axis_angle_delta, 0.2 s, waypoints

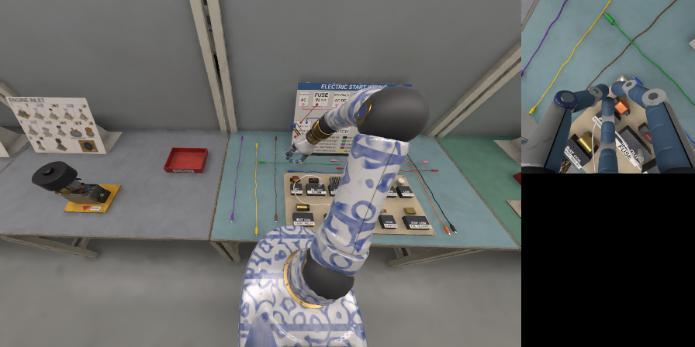R 533 15 156, 12 43 -89, 21 -89 -40, 8, tips 0 -8 146, 12 7 147, -12 7 146. Base. Head 0 55. Camera 12 151 770, 57 0 -82, 0 -100 0

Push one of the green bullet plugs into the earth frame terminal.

position: 2.3 3.3 0.1; rotation: 0.32 0.60 -0.74 14.2; gripper: 0.7; thumb: 0.0 0.0 0.0; index: 0.0 0.0 0.0; middle: 0.0 0.0 0.0
base: 0.0 0.0 0.0
